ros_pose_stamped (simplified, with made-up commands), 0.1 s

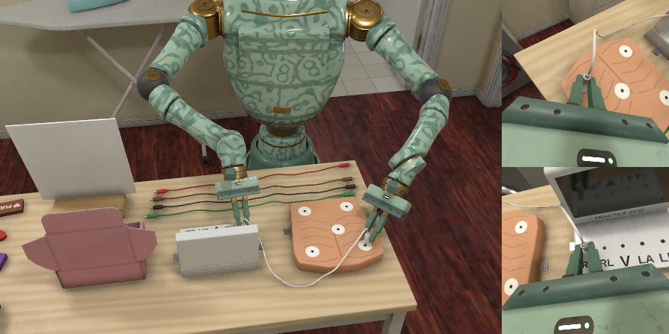R 647 -87 69, 67 20 -72, 28 -96 0, 11. L 665 241 66, 60 -44 -67, -60 -80 -2, 11. Base. Camera 1572 27 1080, -75 -7 -66, -8 100 -2
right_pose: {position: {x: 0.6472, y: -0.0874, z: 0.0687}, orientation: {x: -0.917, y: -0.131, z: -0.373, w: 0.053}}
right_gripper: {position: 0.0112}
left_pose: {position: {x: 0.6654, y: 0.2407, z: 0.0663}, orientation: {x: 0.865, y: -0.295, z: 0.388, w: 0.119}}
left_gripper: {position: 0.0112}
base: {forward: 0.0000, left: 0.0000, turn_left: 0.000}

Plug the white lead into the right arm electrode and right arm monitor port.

right_pose: {position: {x: 0.6477, y: -0.0874, z: 0.0681}, orientation: {x: -0.917, y: -0.129, z: -0.374, w: 0.057}}
right_gripper: {position: 0.0000}
left_pose: {position: {x: 0.6659, y: 0.2399, z: 0.0645}, orientation: {x: 0.861, y: -0.298, z: 0.392, w: 0.123}}
left_gripper: {position: 0.0003}
base: {forward: 0.0000, left: 0.0001, turn_left: 0.000}
